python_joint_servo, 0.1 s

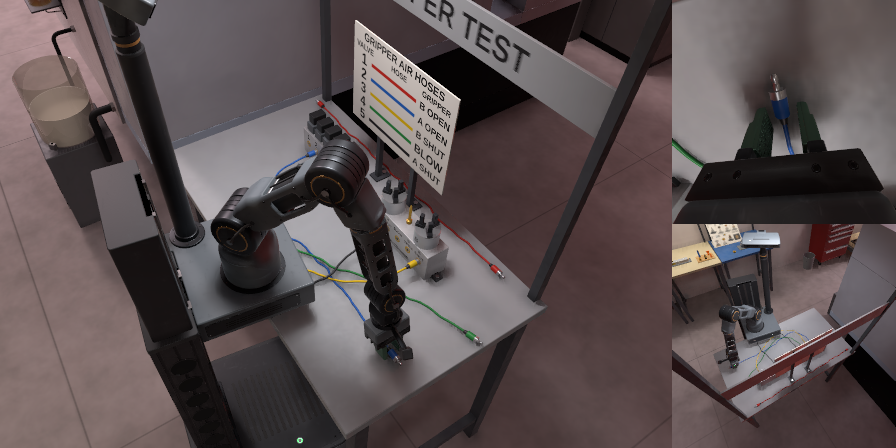R joints 46 38 129 -53 7 88, 297 -273 15, 3 -18 -98, -99 -15 -1, 32. Torso joints 583. Base. Camera -90 -847 1227, 27 61 -75, 91 -41 0
arm.servo_j([0.803, 0.671, 2.244, -0.925, 0.124, 1.533])
arm.gripper.move(0.032)
torso.move(0.583)
base.move(0.000, 0.000, 0.000)

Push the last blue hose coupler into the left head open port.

arm.servo_j([0.808, 0.675, 2.243, -0.877, 0.118, 1.481])
arm.gripper.move(0.000)
